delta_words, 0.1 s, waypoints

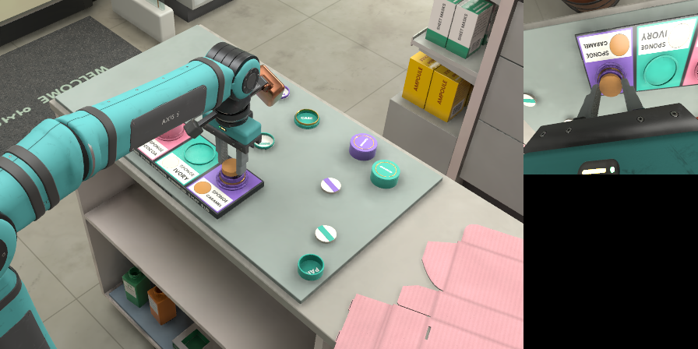R -38 938 946, 0 100 0, -77 0 64, 38. Base. Camera 1014, 2 72 70, 100 -2 0

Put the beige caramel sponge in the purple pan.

R right 1 down 6 away 1 tipaway 0 close 3 B500500500
